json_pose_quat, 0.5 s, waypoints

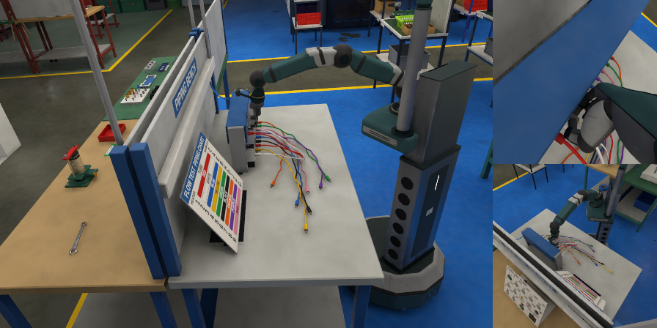R 407 598 170, -42 45 -79, 66 -45 -61, 1, tips 18 35 107, 18 58 109, 7 43 67. Base. Camera -842 1355 964, 72 -41 -55, -54 -84 -9
{"arm": {"position": [0.407, 0.598, 0.170], "rotation": [0.312, -0.846, -0.423, 0.095], "gripper": 0.001, "thumb": [0.018, 0.035, 0.107], "index": [0.018, 0.058, 0.109], "middle": [0.007, 0.043, 0.067]}, "base": [0.000, 0.000, 0.000]}

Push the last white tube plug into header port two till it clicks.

{"arm": {"position": [0.412, 0.606, 0.170], "rotation": [0.312, -0.845, -0.424, 0.095], "gripper": 0.000, "thumb": [0.020, 0.053, 0.094], "index": [0.022, 0.038, 0.096], "middle": [0.007, 0.044, 0.063]}}
